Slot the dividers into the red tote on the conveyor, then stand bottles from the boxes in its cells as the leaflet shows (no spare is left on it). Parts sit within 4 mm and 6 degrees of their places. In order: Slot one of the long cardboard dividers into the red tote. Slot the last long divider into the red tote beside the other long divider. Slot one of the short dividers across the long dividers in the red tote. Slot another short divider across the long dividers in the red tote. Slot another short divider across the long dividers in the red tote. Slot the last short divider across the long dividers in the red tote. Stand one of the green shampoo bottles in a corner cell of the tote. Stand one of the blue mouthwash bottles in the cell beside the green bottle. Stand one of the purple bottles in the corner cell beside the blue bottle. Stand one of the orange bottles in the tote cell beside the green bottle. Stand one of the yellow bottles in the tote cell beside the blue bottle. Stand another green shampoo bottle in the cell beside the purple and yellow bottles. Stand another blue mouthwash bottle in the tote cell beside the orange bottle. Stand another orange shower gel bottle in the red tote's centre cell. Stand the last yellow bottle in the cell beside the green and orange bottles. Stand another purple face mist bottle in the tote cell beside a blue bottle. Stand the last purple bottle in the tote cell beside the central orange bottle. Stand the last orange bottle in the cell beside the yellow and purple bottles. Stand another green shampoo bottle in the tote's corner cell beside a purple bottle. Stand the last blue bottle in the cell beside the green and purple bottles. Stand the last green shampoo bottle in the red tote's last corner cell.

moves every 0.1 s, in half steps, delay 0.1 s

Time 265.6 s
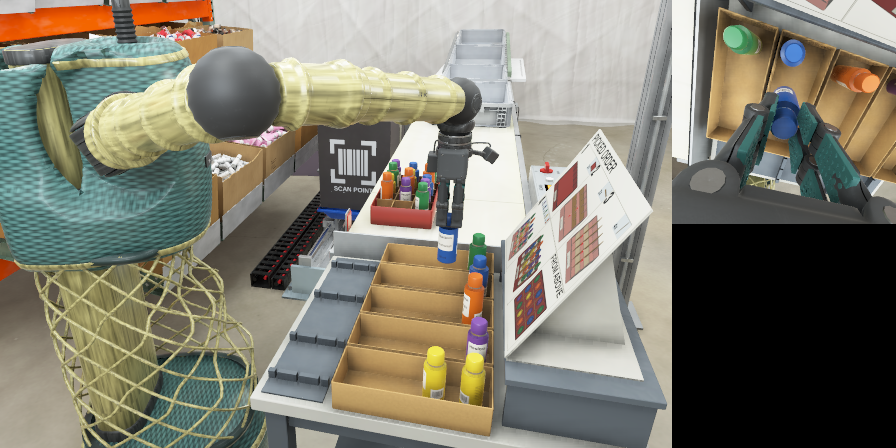C524 R556610496500600500474500403024e470532417

R490472606e544474555
R490476606e544476558
R489478608e543474562
R489480608e543474565
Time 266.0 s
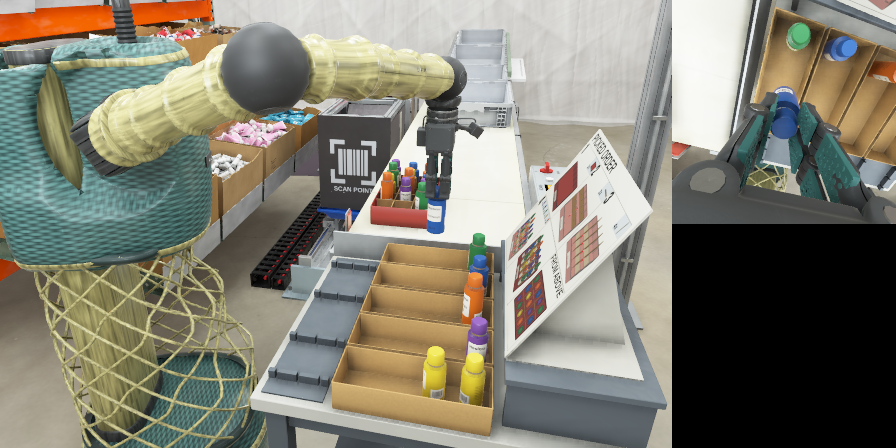C524 R554603521500600500474500403024e479526429

R490484609e543478568
R490486609e543480571
R489488608e540482573
R490488606e538482575
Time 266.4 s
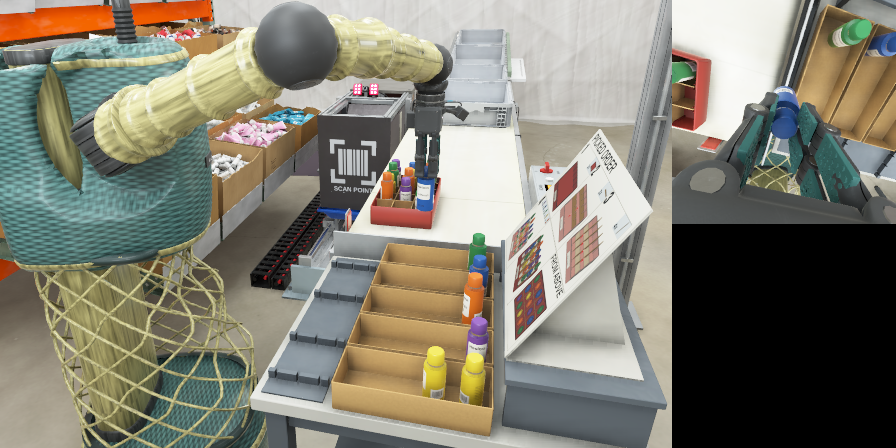C524 R551599544500600500474500403024e488521444

R489490608e537486579
R490490609e536486583
R490496609e534490585
R489500608e531494585
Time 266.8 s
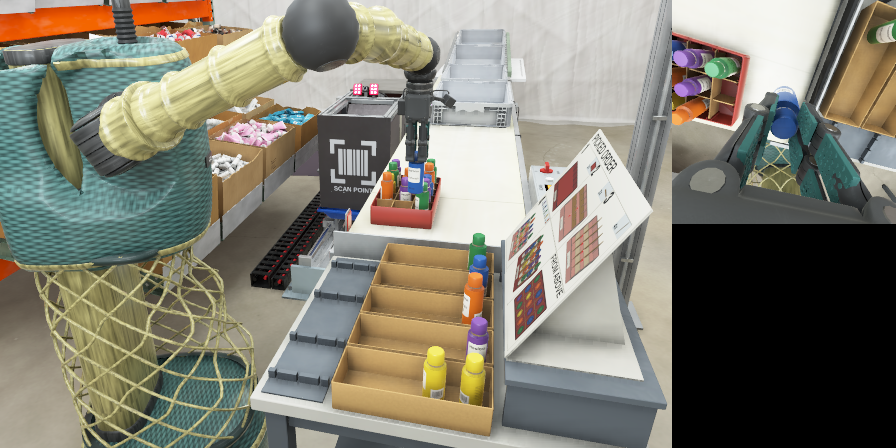C524 R548597568500600500474500403024e496517462

R488508606e530500586
R490514600e529504585
R493524583e526510571
R495536562
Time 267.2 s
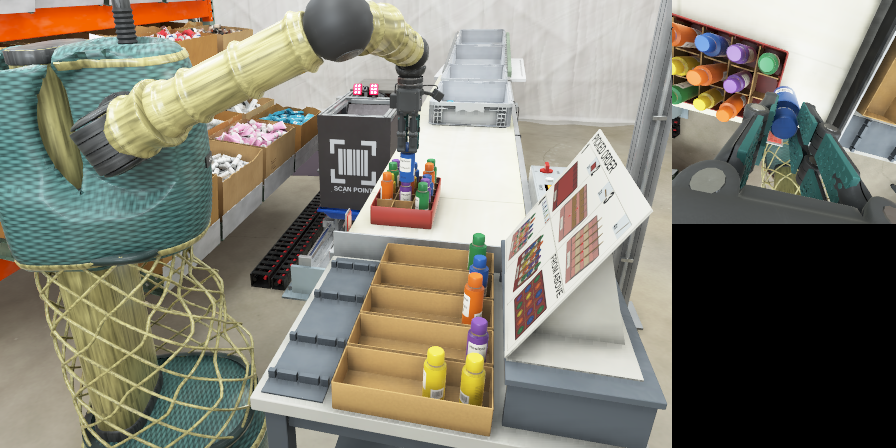C524 R546599590500600500474500403024e503516481

R496550533
R499558510e514528511
R500552500e511530500
R500544497
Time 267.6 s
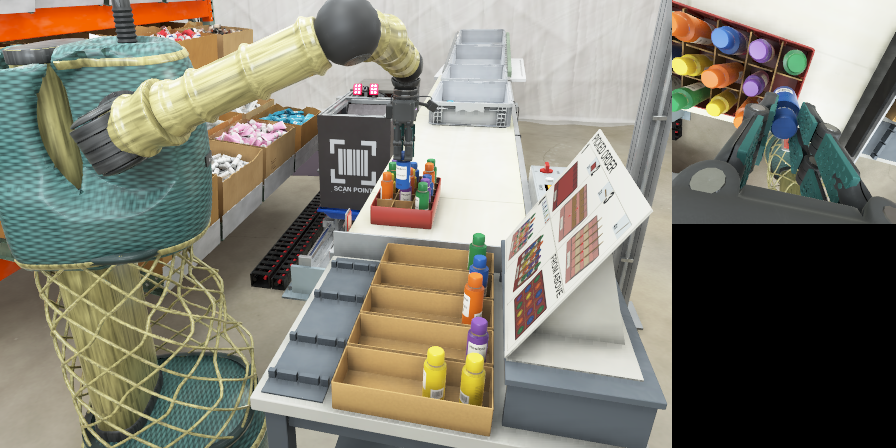C524 R545609599500600500474500403024e506521489

R499530499
R500518500
R500508500
hold
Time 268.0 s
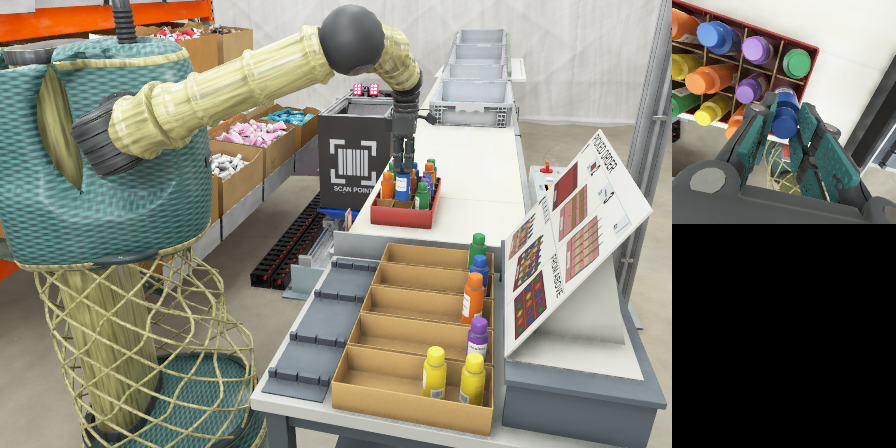C524 R545616599500600500474500403024e508524490

hold
hold
R497512500
R499528499e507518501
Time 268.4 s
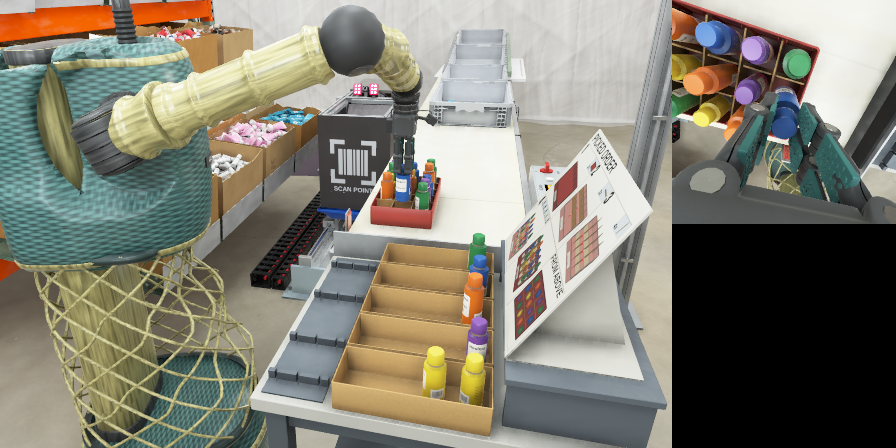C524 R545617599500600500474500403024e508524490

R500548500e511528503
R500558500e511530506
R499556501e510526507
R499544501e509522506
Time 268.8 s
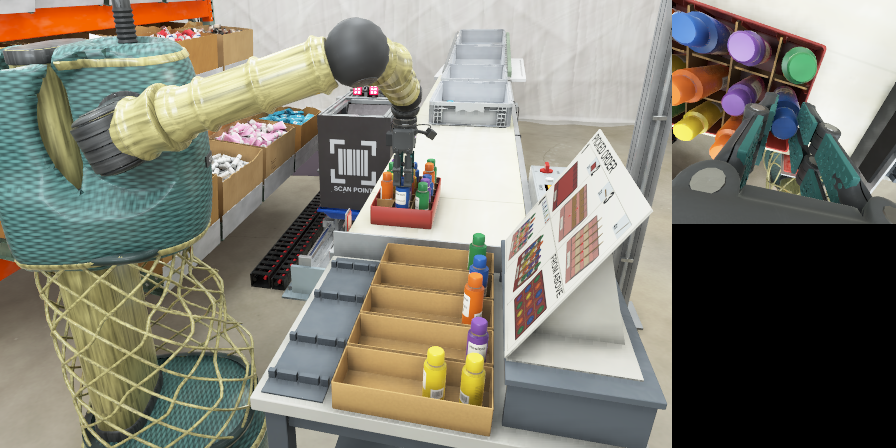C524 R545626599500600500474500403024e509529491

R499526501
R500512500500500500512
R499504499
hold
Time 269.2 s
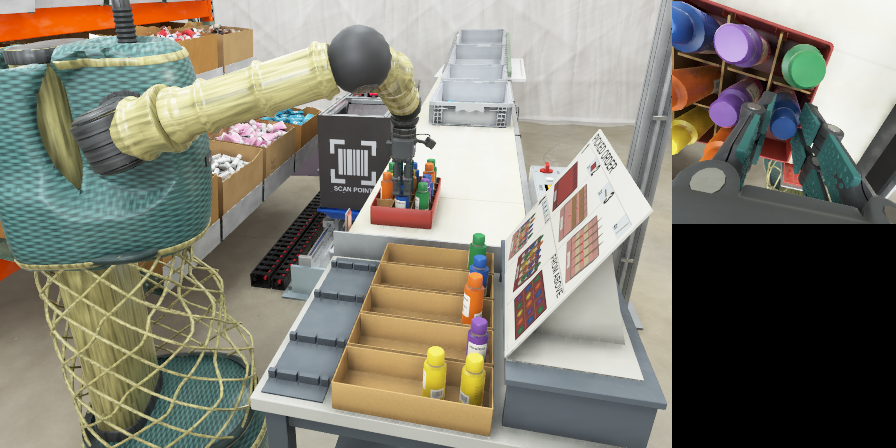C524 R545632599500600500474500403029e511532492

hold
hold
hold
R500484500
R501466499
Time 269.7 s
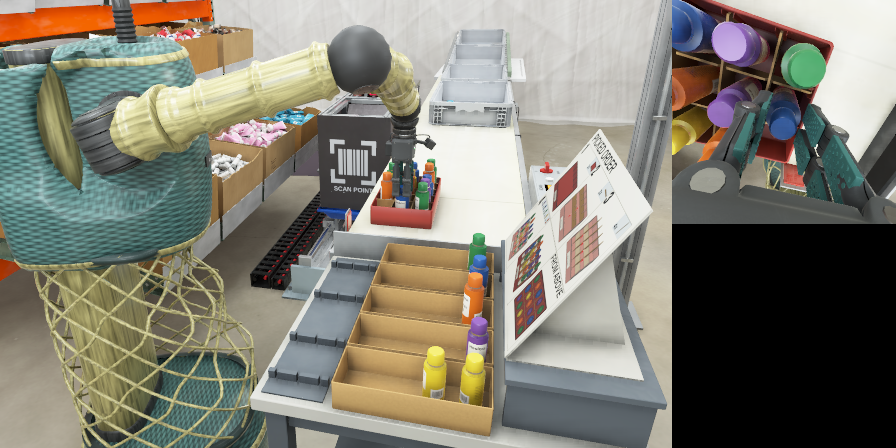C524 R545633599500600500474500403036e511532492

R503444494e489476486
R506430483500500500506e486472475
R514436458e483474460
R524452433e480480443
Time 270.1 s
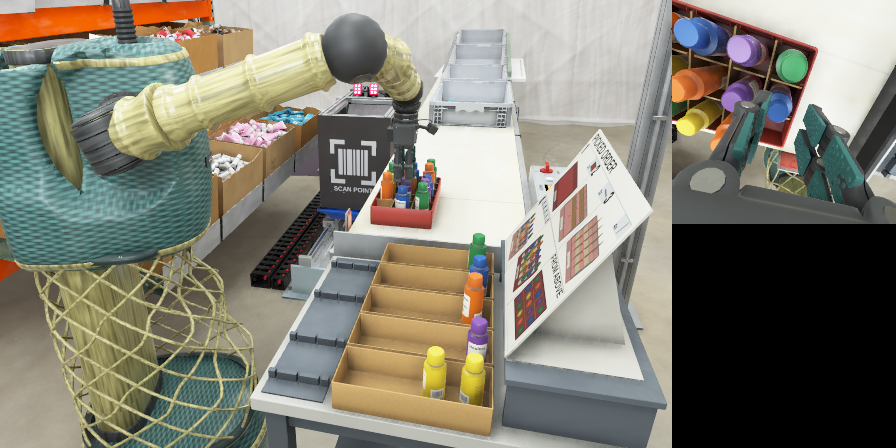C524 R546620596500600500474500403042e509527489

R531476415e480494432
R535490405e479502425
R536498401e479508425
R534502401e477510429
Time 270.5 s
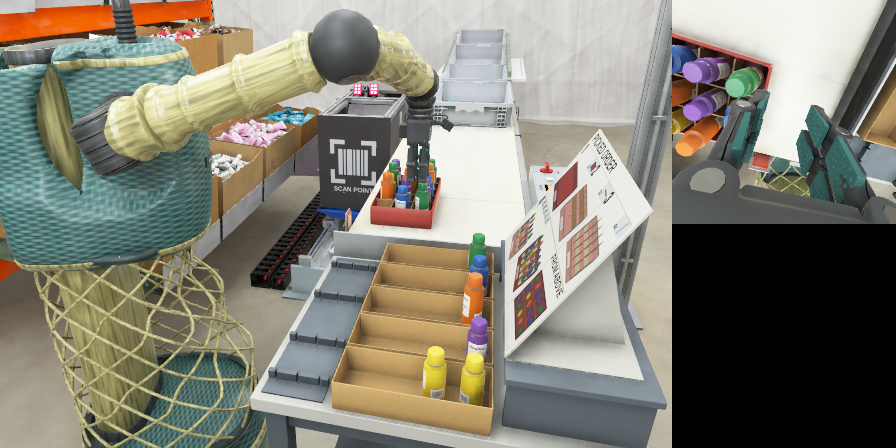C524 R553615577500600500474500403042e504525474

R534504401e476508434
R535502399e476510436
R536500401e474512438
R536504401e476514442
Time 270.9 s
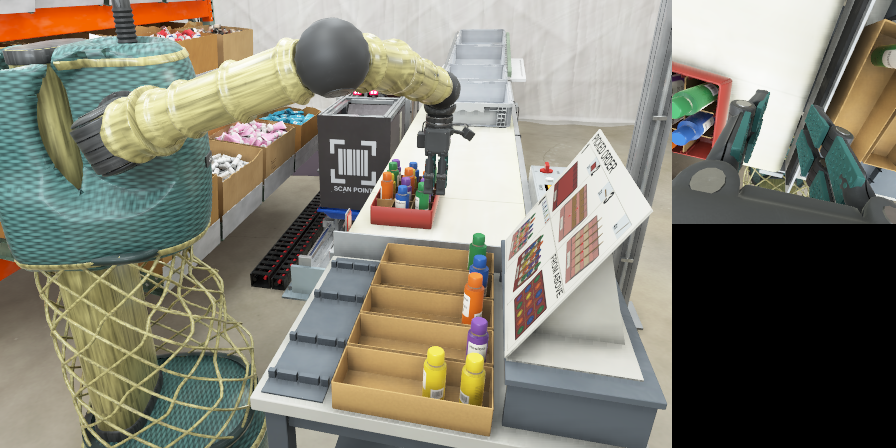C524 R561616556500600500474500403042e499527459

R536504401e474514444
R535504402e474512449
R532506405e474514452
R531506409e477514458
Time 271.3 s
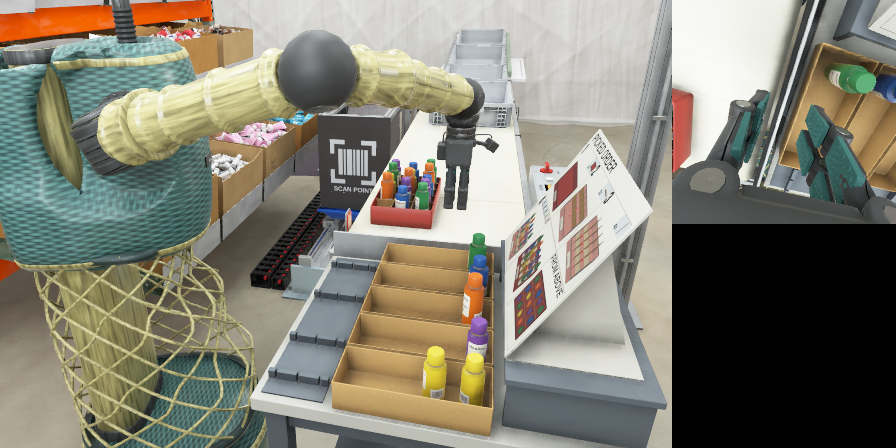C524 R569617534500600500474500403042e494531446

R528506421e480510466
R524506433e484510473
R517506449e490514479
R514508460e493510484
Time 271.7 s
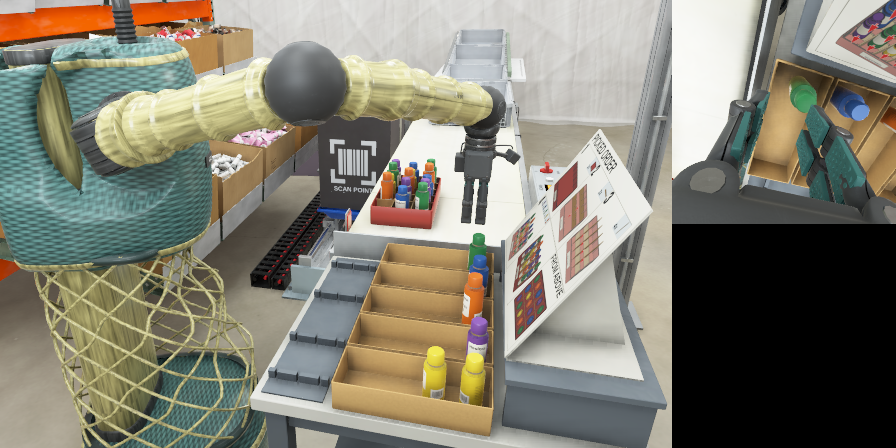C524 R575618518500600500474500403042e490533438

R510508476
R506508486
hold
hold
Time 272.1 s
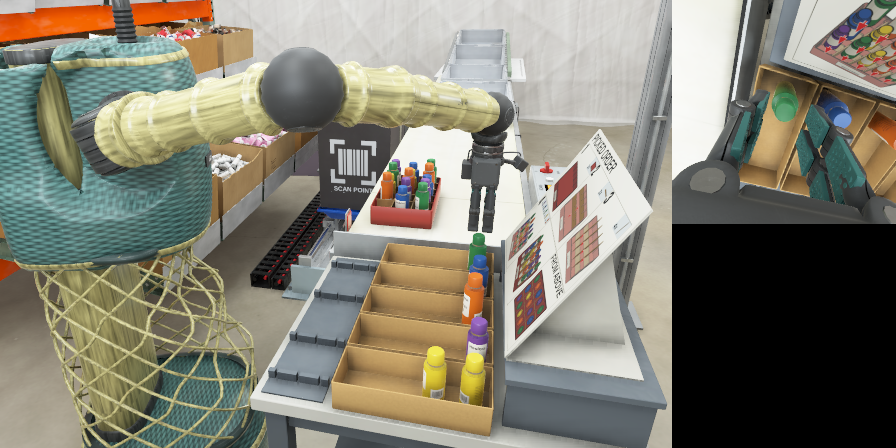C524 R577620513500600500474500403042e489535436

hold
R500510500
R500522500
R500534500
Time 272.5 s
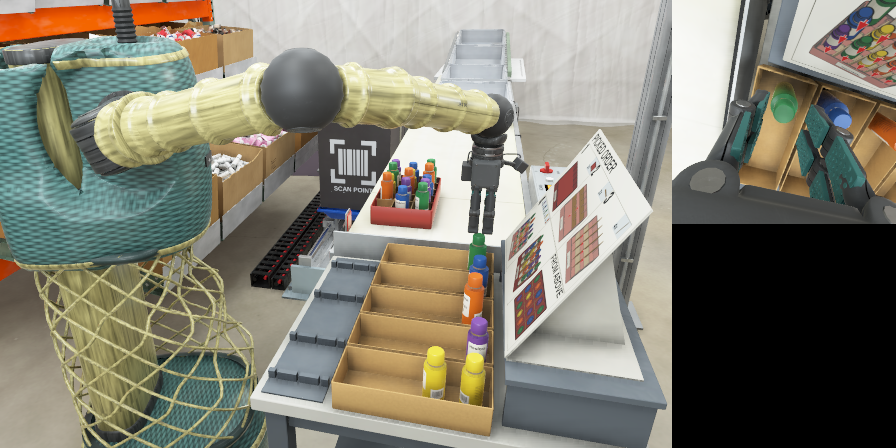C524 R577622513500600500474500403042e489535436

R500538500e506520500
R499532501
R499522501
hold
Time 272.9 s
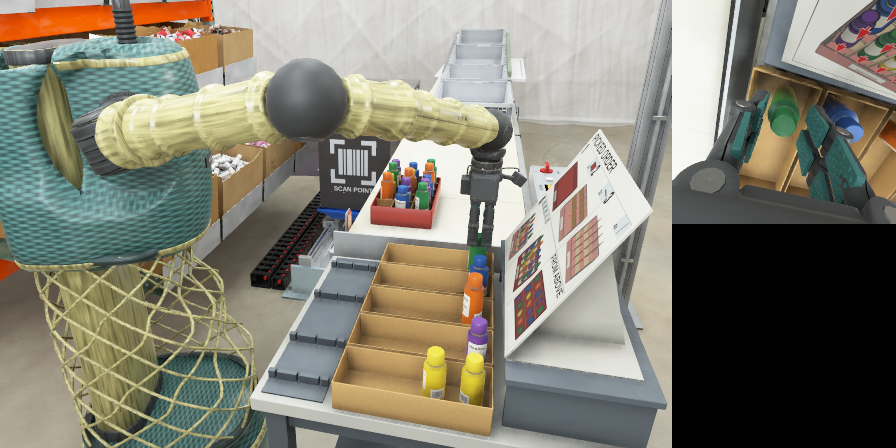C524 R577628513500600500474500403042e490539436

hold
R500498500500500500460
R500500500500500500460
R500500500500500500460
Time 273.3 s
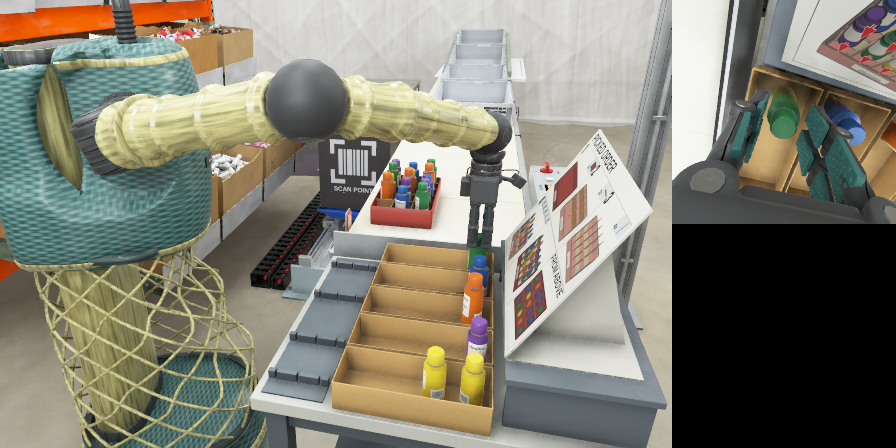C524 R577630513500600500474500403039e490539436

R499500501500500500470
hold
hold
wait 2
R500482500
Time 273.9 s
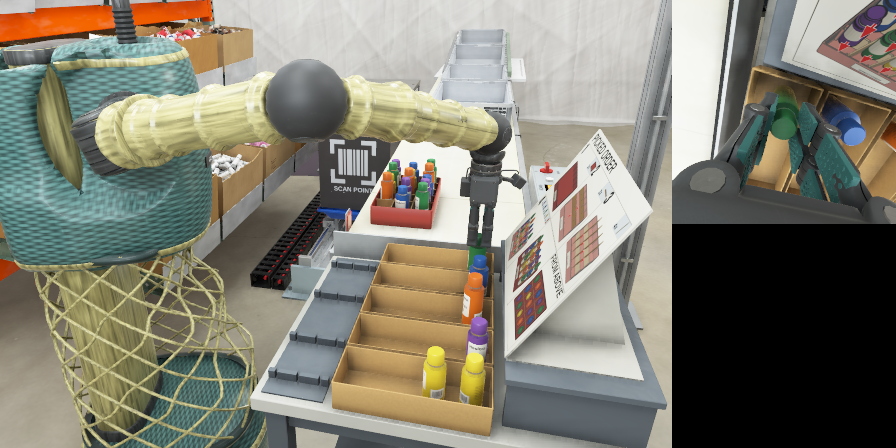C524 R577630513500600500474500403024e490539436

R500464500
R499438501e490478496
R497422503e489472497
R496422510e490468501
